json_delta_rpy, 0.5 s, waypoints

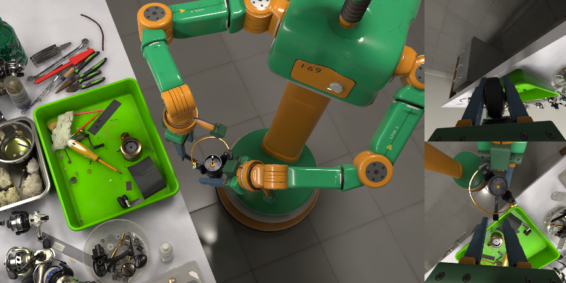R 345 -227 190, -6 5 -100, 100 -4 -6, 29. L 344 -164 67, -3 -67 -74, 100 -3 -1, 32. Camera 765 -56 1261, -39 -10 -92, -39 92 6

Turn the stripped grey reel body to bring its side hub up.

{"right": {"position": {"x": -2.8, "y": -5.7, "z": -72.7}, "rotation": {"roll": 0.2, "pitch": -0.6, "yaw": 1.4}}, "left": {"position": {"x": 0.0, "y": 0.3, "z": 0.5}, "grip": 0.00}}
